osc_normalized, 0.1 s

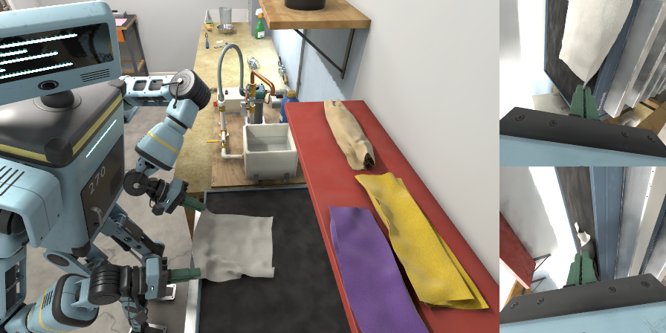R 419 -247 42, 91 34 -25, -23 -9 -97, 2. L 387 -30 45, 82 9 -56, -56 -6 -83, 2. Base. Camera 590 -599 746, -6 74 -67, 100 9 0

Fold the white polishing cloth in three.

[0.030, 0.006, 0.041, -0.012, 0.053, 0.006, 1.00, 0.026, -0.001, 0.038, 0.000, 0.024, 0.006, 1.00, 0.000, 0.000, 0.000]
